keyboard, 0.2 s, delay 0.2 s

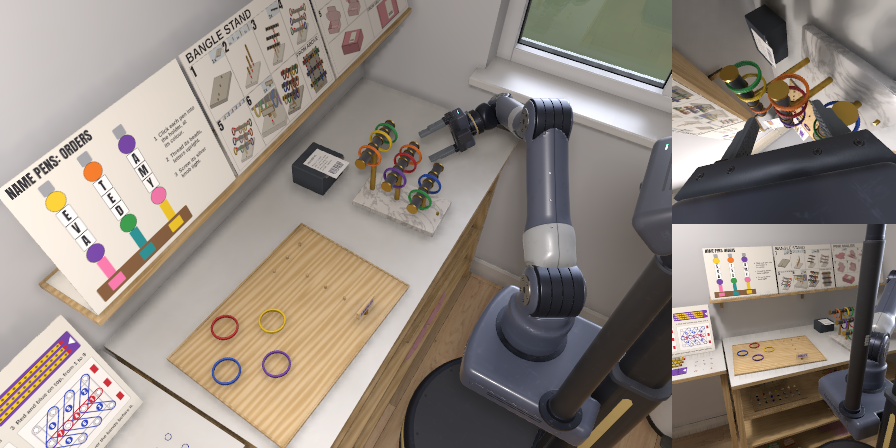R 261 1107 1196, -89 37 -27, 41 90 -11, 79. Base. Camera 2078, 0 77 64, 100 0 0

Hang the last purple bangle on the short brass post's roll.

> a21 r4 s49 i7 q9 j3
